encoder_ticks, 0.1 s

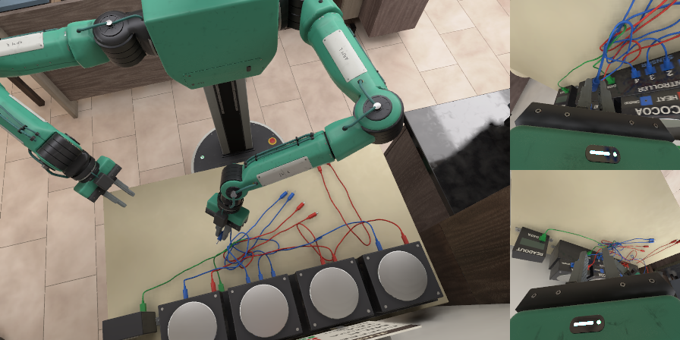R joints 79 95 -85 135 89 -55 -6, 426 -350 257, 35 36 -86, -72 69 0, 26. L joints 92 10 -112 101 59 -51 62, 563 -116 158, 37 -35 -86, 69 73 0, 11. Torso joints 759. Base. Camera 801 -32 1098, -40 5 -91, 23 97 -4
2942,3124,1082,3589,3060,1425,1978,26,3094,2164,777,3195,2719,1471,2757,11,759,0,0,2048

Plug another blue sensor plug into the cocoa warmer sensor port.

2949,3125,1089,3590,3070,1414,1977,26,3099,2177,788,3209,2691,1383,2913,0,752,0,0,2048
